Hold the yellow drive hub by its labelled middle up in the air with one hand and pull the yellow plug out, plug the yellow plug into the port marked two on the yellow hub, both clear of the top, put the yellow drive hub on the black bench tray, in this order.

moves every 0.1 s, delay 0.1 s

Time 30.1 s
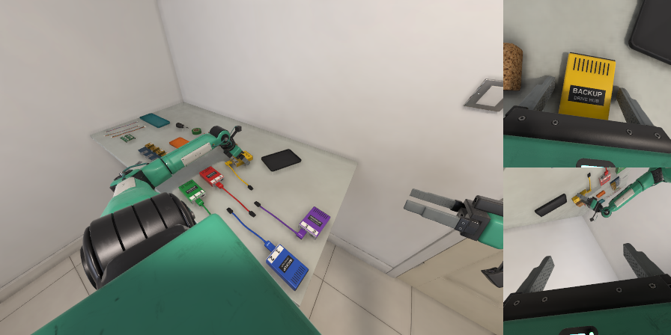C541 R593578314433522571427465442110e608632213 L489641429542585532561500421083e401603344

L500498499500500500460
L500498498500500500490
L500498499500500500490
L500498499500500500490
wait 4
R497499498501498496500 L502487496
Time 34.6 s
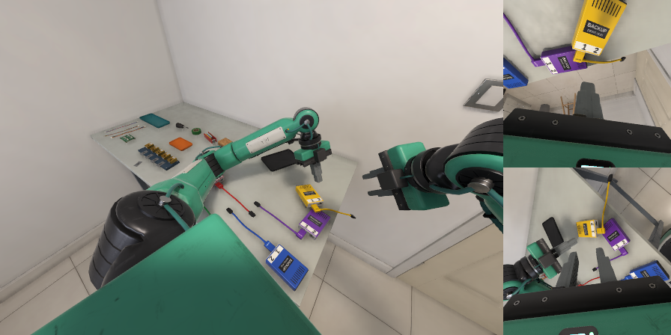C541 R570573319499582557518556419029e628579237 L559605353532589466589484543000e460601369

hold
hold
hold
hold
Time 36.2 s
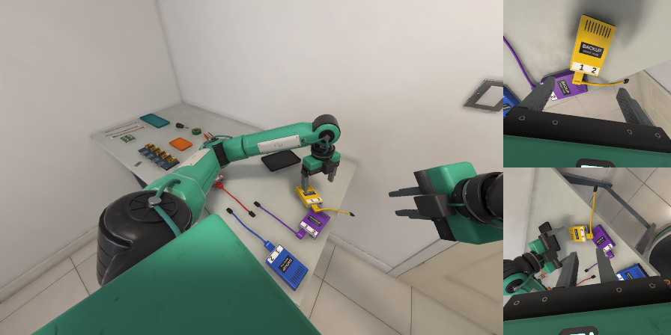C541 R579573304499582557518557420029e638578217 L560613354510599499594491532098e469587374

R510499482 L502509501516504509500e521480503
R507500487 L502509501516503509500e521480502
R504499491 L502508502515503508500e521480501
R502499495 L502508502514503508500e520480501
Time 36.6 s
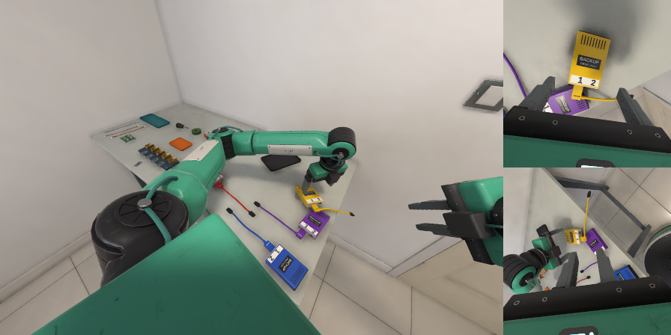C541 R583574297499582557518557419029e640579211 L561618356498598522597496526098e477578375

R500499498 L501507502513503508500e522482499
L501505501511502506500e520484498
L501503500508502504500e515488498
L500501499505501502500
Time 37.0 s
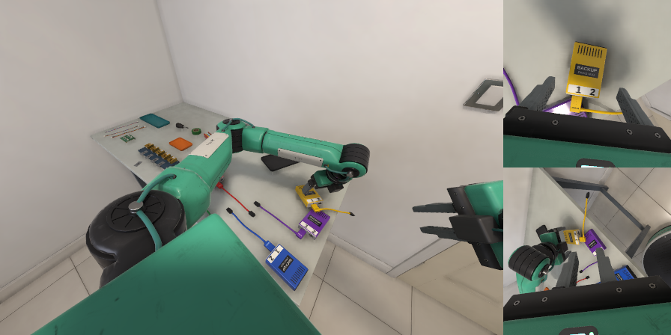C541 R584573297499582557518556419029e640578211 L562621357489591539598502522098e484571375

L499499499502500501500
hold
hold
hold
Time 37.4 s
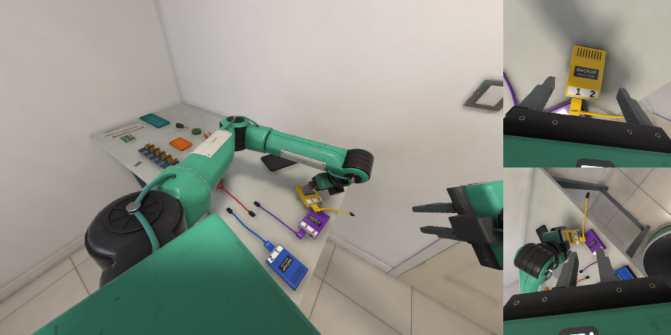C541 R584573297499582557518556419029e640578211 L562621357488590542598503522098e485570375

hold
R499499498 L499500500
R499498498 L499501500
hold
R499499499
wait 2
L498506503e498496501
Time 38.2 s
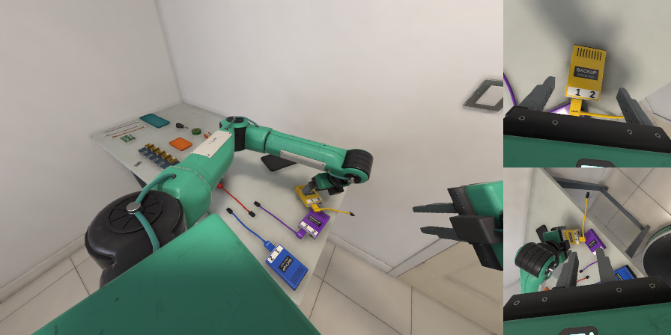C541 R583573296499582557518556419029e640578211 L562621357488590542598503522098e485571375

L496515507500501500500e495493502
L495523512e492500502
L494527514e492507501
L495527512
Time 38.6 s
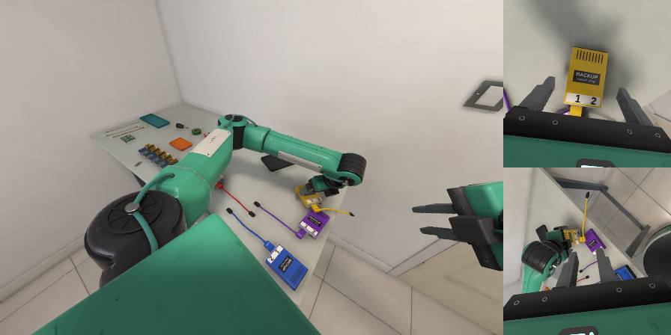C541 R583573296499582557518556419029e640578211 L560629361488590542598503521098e482570376

L496522510
L497516507
L498510504
L499505501
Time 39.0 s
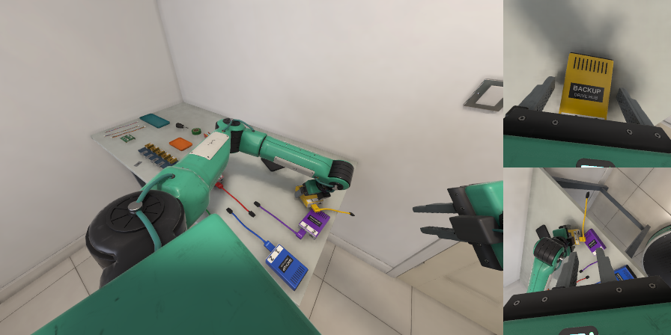C541 R583573296499582557518556419029e640578211 L559638365488590542598503521098e480574376

hold
hold
L499498499499500500460
L499498499499500500460
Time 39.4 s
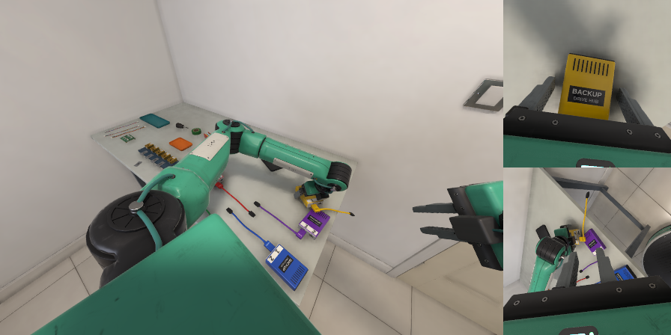C541 R583573296499582557518556419029e640578211 L559639365488590541598503521094e480574376

L500499499500500500460
L500499499501500500490
L500499499500500500490
L500499499500500499490
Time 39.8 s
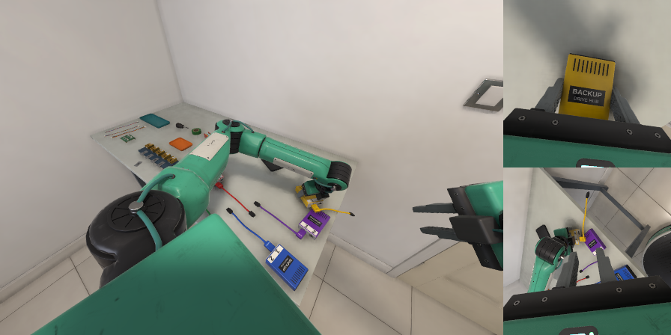C541 R583573296499582557518556419029e640578211 L559639365488591541598504521070e480574376

hold
L499499499
hold
hold
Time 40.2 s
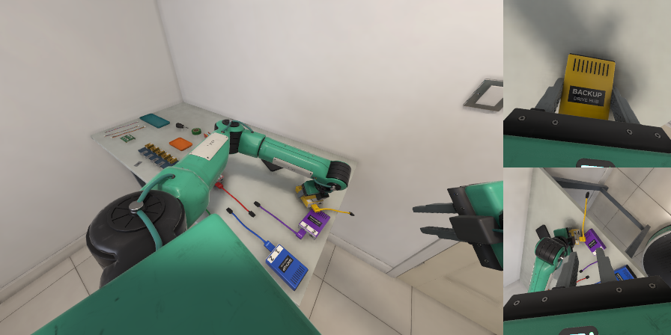C541 R583573296499582557518556419029e640578211 L559639365489591541598503521070e479574376

hold
R495498504500500498500 L499487499
R490498510500500495500 L500474499500500500500
R485497516500500493500e495485525 L500460497496499498500
R482497518500500492500e496473524 L500454496491498496500
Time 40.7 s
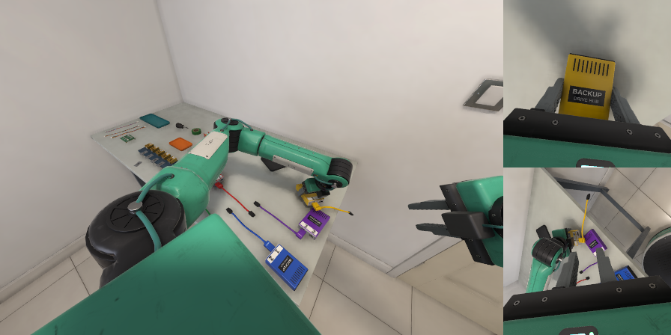C541 R581573299503582557521555419029e638574217 L559632365489591540598503521070e478570376

R480496520500500492500e493472528 L500459495487498493500
R480496520500500491500e490478531 L500469493485498492500
R481497521500500491500e489470528 L501477493484498492500
R482496521500501492500e489468526 L502480494484498492500
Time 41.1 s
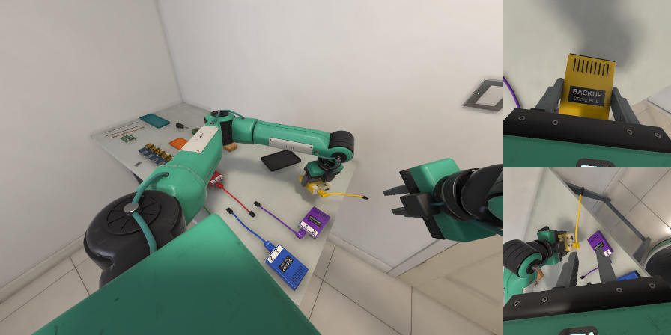C541 R572572310515581557528552419029e635562230 L559616362498598518597497524070e471566377

R482497520500500492500e484475528 L501484493483497492500
R482498521500500491500e482485530 L500487492483497492500
R482498522500500491500e481481528 L501487493484498491500
R482498522501500492500e481471523 L502488493484498491500
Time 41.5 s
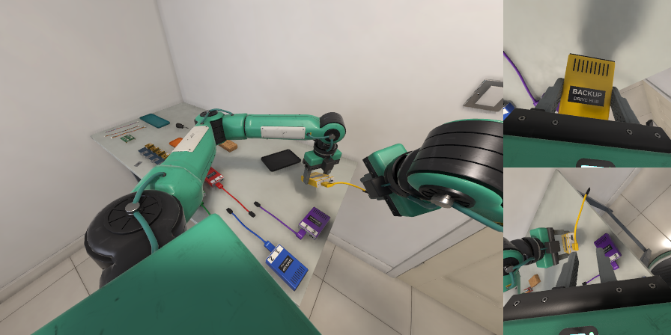C541 R565571318524579556533548419029e627552242 L560611360508600497596493528070e463567378

R483499521501500492500e481473521 L501489493484497492500
R485500522500500492500 L501489492484497492500
R487503523500500492500 L501490493484497492500
R488505523500500493500 L502491494484498492500
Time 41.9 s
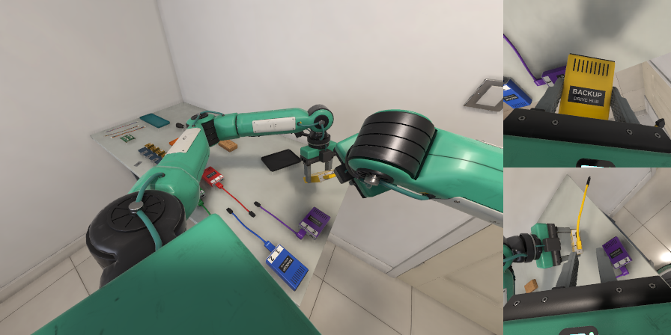C541 R558571329534575556539543419029e618543252 L561607357521594474593489534070e457570377

R492505520501500494500 L502492494486498493500
R496506516501500496500 L501492495489498494500
R499506511500500497500 L500493495492499495500
R500504507 L500495496494499497500
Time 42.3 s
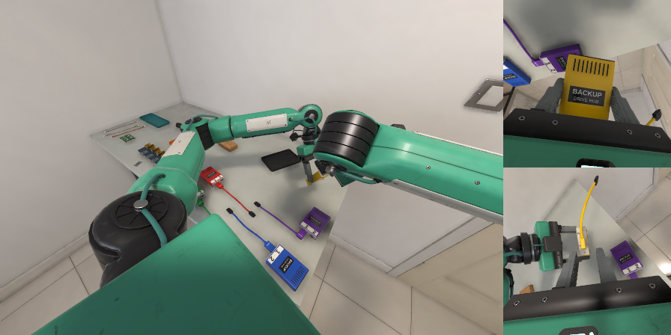C541 R555574337540572556542540419029e612542258 L561604355530585457591487539070e452573376

R500501503
L500498499499500499500
hold
hold
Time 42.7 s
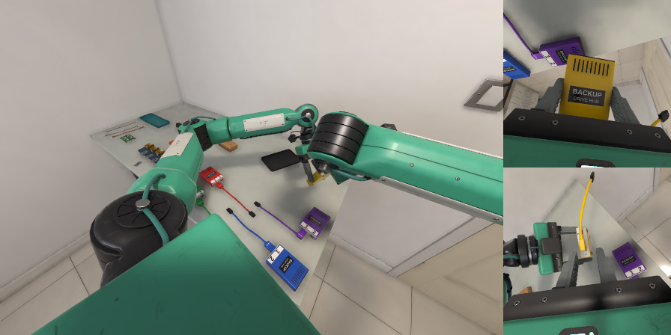C541 R555575339540572556542540418029e612542258 L561603355532583454591487540070e451574376

hold
hold
R500499498 L501498498
R500499497 L501498497
